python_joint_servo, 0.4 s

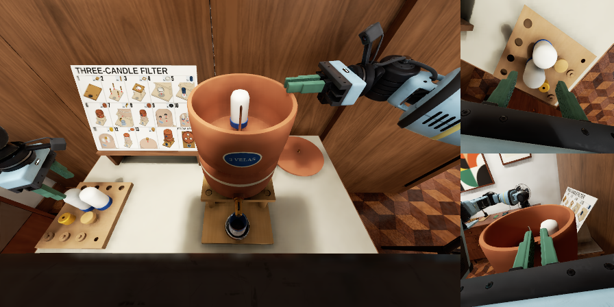R joints 108 57 -80 97 -10 52 -81, 511 -136 387, -2 100 -5, 100 2 0, 12. L joints 122 89 -104 111 88 -84 -49, 389 493 147, 0 -1 -100, -95 -31 0, 62. Torso joints 432. Base. Head 0 51. Camera 176 0 556, 63 0 -78, 0 -100 0
right.servo_j([1.890, 0.997, -1.402, 1.696, -0.181, 0.913, -1.415])
right.gripper.move(0.012)
left.servo_j([2.129, 1.545, -1.811, 1.940, 1.542, -1.472, -0.861])
left.gripper.move(0.062)
torso.move(0.432)
base.move(0.000, 0.000, 0.000)
head.move(0.001, 0.888)

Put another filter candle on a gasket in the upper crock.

right.servo_j([1.892, 0.997, -1.408, 1.694, -0.189, 0.916, -1.410])
left.servo_j([2.085, 1.567, -1.831, 1.898, 1.517, -1.411, -0.849])
